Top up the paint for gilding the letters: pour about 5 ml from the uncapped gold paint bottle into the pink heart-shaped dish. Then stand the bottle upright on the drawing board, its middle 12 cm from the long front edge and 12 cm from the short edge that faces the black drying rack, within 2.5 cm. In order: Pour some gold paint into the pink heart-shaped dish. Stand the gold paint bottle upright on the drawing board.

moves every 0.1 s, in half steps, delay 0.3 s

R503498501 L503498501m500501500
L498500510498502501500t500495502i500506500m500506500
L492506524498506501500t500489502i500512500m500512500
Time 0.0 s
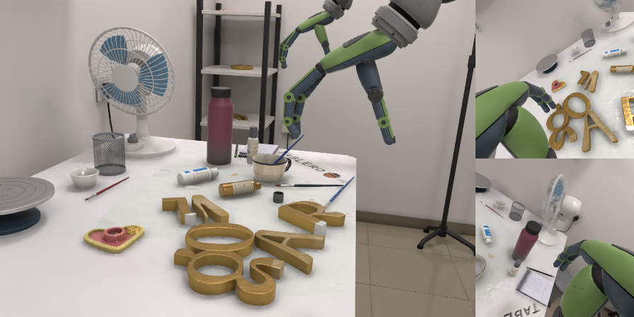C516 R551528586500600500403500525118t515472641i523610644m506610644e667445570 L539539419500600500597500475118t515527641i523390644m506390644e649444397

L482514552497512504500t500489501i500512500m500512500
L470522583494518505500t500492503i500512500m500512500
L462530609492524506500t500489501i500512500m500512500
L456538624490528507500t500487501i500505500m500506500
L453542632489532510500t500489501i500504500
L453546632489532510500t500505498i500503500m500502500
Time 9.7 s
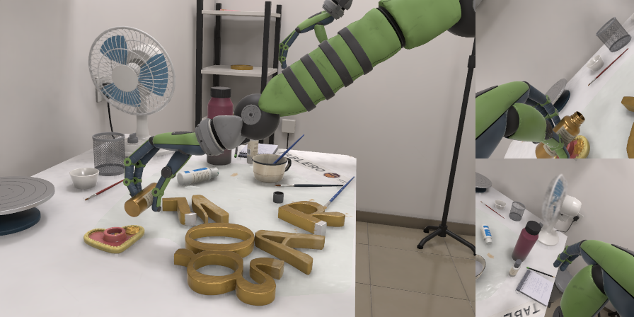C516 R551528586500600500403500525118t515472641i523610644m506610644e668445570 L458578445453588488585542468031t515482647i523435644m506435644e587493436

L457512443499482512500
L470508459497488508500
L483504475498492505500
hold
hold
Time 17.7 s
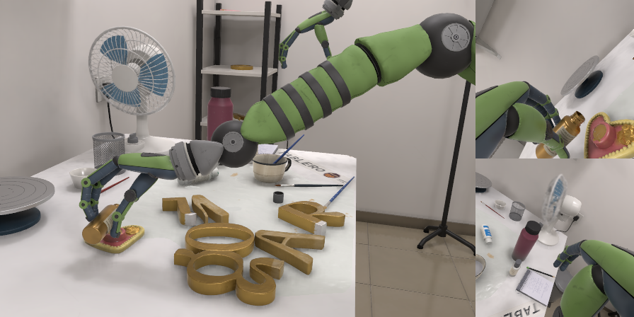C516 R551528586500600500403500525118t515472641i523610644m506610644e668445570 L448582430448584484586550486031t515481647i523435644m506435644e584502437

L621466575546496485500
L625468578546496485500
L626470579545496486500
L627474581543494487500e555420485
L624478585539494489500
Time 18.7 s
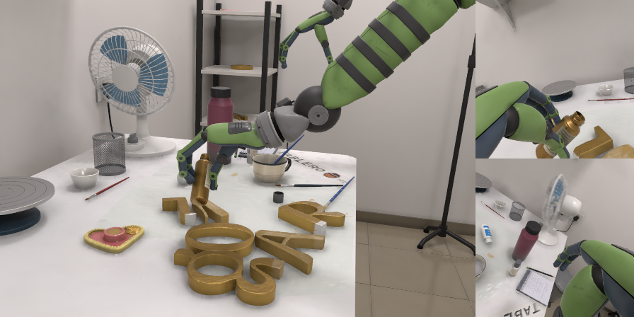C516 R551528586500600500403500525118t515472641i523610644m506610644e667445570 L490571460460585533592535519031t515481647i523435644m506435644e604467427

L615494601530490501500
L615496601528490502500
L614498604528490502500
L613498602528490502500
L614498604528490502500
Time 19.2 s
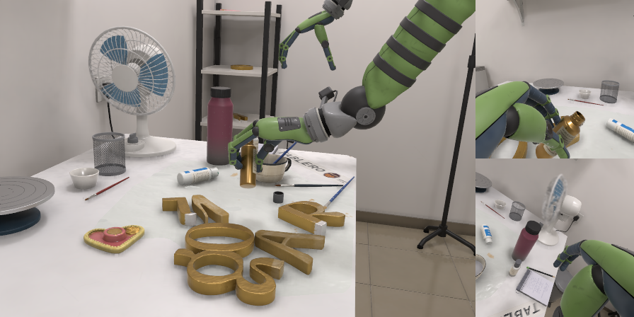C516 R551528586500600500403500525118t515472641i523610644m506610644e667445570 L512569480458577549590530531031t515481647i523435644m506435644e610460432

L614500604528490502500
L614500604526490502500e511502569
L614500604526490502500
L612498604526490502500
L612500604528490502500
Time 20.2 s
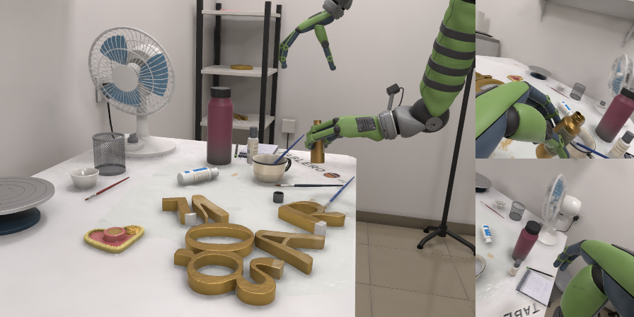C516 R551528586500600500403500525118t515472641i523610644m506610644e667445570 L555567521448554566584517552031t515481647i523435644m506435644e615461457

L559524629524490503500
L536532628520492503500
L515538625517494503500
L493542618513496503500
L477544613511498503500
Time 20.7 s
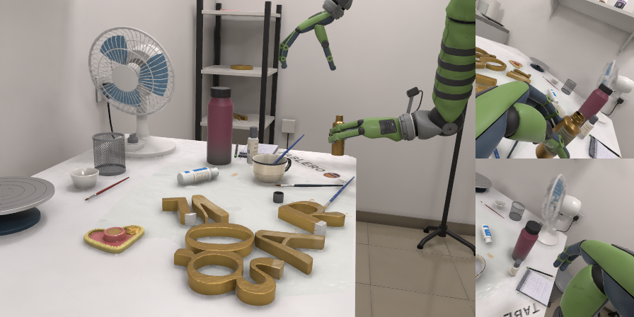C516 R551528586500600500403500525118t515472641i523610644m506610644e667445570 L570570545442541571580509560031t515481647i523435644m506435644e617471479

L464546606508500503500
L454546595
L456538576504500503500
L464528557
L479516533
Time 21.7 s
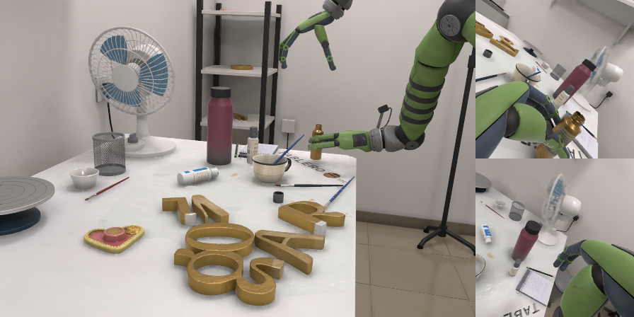C516 R551528586500600500403500525118t515472641i523610644m506610644e667445570 L561583577439533572578506563031t515481647i523435644m506435644e616493497

hold
hold
hold
hold
hold
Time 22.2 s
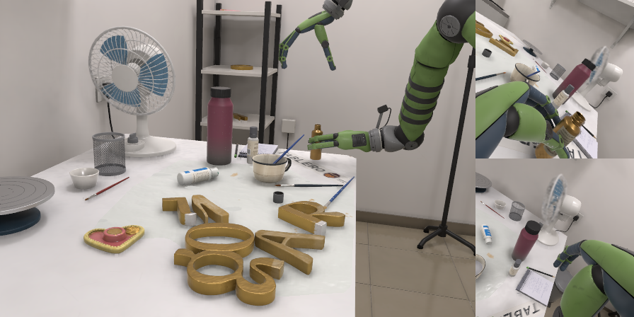C516 R551528586500600500403500525118t515472641i523610644m506610644e667445570 L561583578439533572578506563031t515482647i523436645m506436644e616493497

L501500497502500499500
L502506499504500503500
L500510500
L500512500504500503500
L501512497
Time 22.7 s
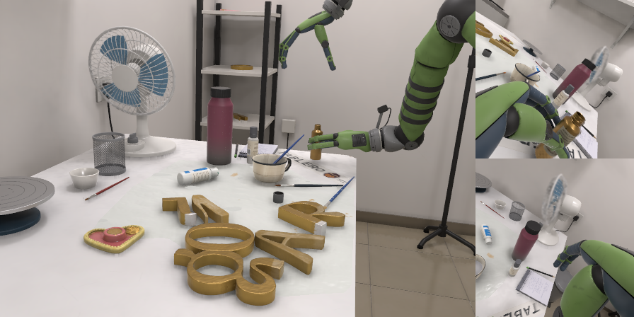C516 R551528586500600500403500525118t515472641i523610644m506610644e667445570 L561583578439533572578505563031t515482647i523436645m506436644e616494497

L501512497
L501512497
L501512497
L501512497
L501498497
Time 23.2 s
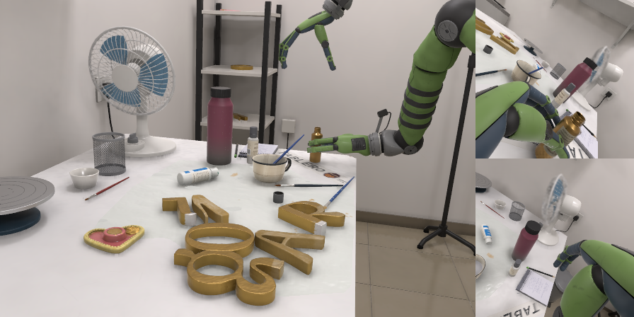C516 R551528586500600500403500525118t515472641i523610644m506610644e667445570 L561585578439531573578505563031t515482647i523436645m506436644e615496499

hold
hold
hold
hold
hold
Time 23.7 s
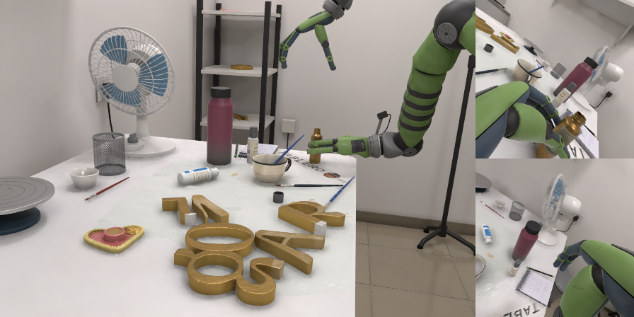C516 R551528586500600500403500525118t515472641i523610644m506610644e667445570 L561586578439531573578505563031t515482647i523436645m506436644e615497499

Lt500485500i499511496m500506498
L501498497t500493500i500505498m500503499
Lt501500500i500499500m499500500
Lt500501500m500499500
Lt500501500i499499500m500498500
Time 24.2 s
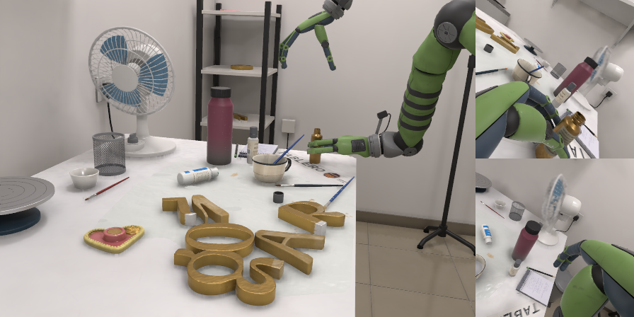C516 R551528586500600500403500525118t515472641i523610644m506610644e667445570 L561586578439531573578505563032t515482647i523436645m506436644e615497499

Lt500501500i500498500m500498500
Lt500503500i500497500m500497500
Lt500510499i500491499m500492499
Lt500514498i500487499m500487499
Lt500517497i500485499m500484499
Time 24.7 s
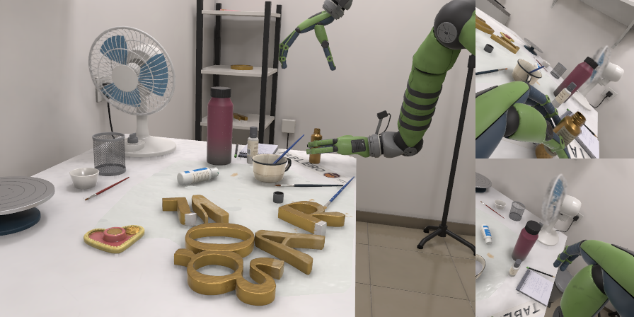C516 R551528586500600500403500525118t515472641i523610644m506610644e667445570 L561586578439531573578505563037t515485647i523432645m506433645e615497499

Lt500513498i500487500m500487500
Li500493500
hold
hold
hold
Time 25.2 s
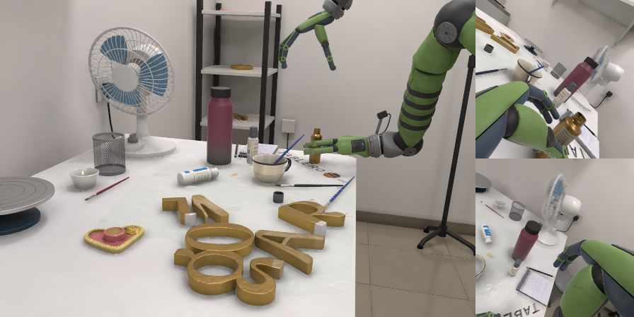C516 R551528586500600500403500525118t515472641i523610644m506610644e667445570 L561586578439531573578505563077t515505644i523413644m506413644e615497499

hold
hold
L505494493
L511492486
L522484473
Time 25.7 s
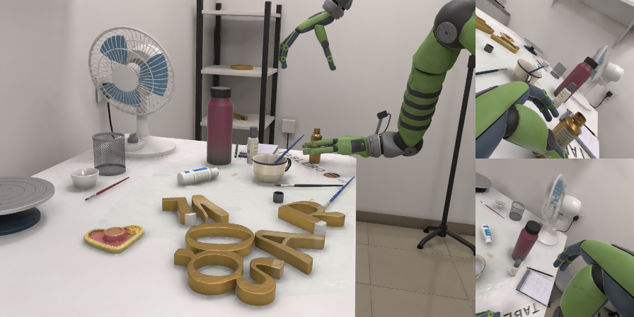C516 R551528586500600500403500525118t515472641i523610644m506610644e667445570 L561586578439531573578505563080t515507644i523412644m506412644e615497499

L534474460
L543458449
L550442440
L552426435
L554412434
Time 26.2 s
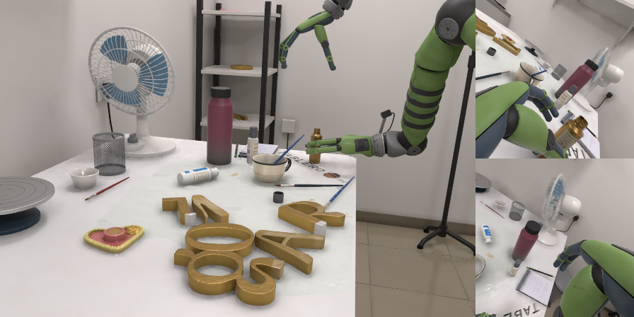C516 R551528586500600500403500525118t515472641i523610644m506610644e667445570 L564584574439531573578505563080t515507644i523412644m506412644e616492496

L549414441
L539426453
L527448468
hold
hold
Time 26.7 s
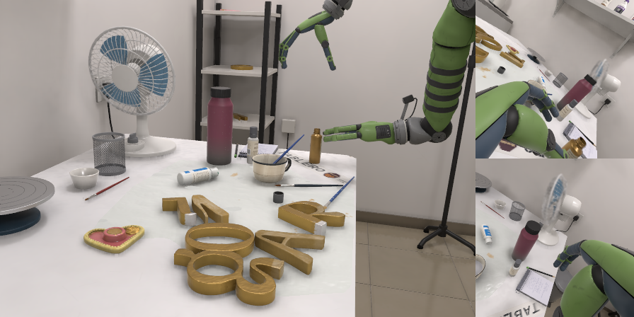C516 R551528586500600500403500525118t515472641i523610644m506610644e667445570 L574569562439531573578505563080t515507644i523412644m506412644e619476488

hold
hold
hold
hold
hold
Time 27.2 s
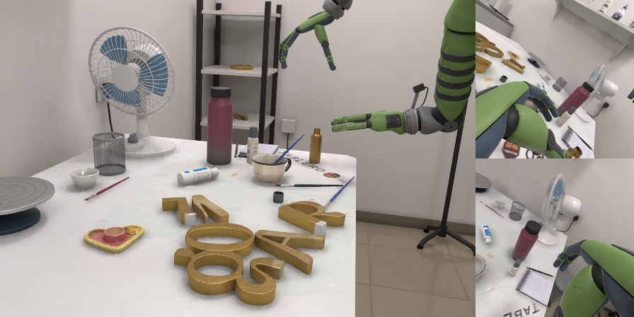C516 R551528586500600500403500525118t515472641i523610644m506610644e667445570 L576565560439531573578505563080t515507644i523412644m506412644e620473485

hold
hold
hold
hold
hold
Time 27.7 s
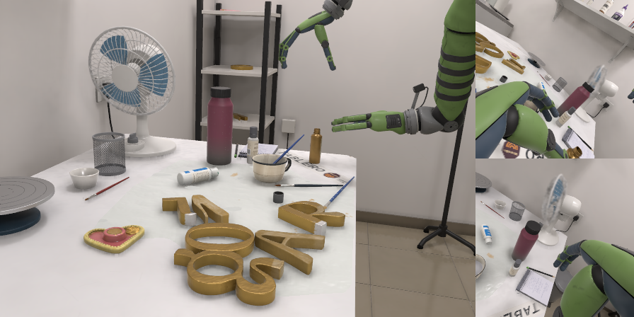C516 R551528586500600500403500525118t515472641i523610644m506610644e667445570 L576565559439531573578505563080t515507644i523412644m506412644e620473485

hold
hold
hold
hold
hold
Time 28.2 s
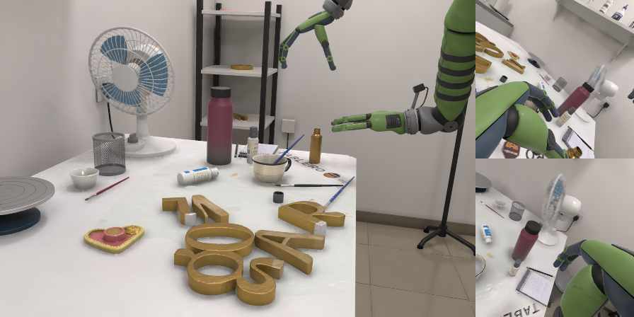C516 R551528586500600500403500525118t515472641i523610644m506610644e667445570 L576565559439531573578505563080t515507644i523412644m506412644e620473485

hold
hold
hold
hold
hold
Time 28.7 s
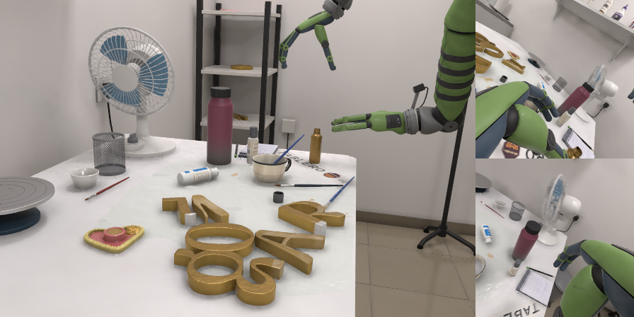C516 R551528586500600500403500525118t515472641i523610644m506610644e667445570 L576565559439531573578505563080t515507644i523412644m506412644e620473485

done
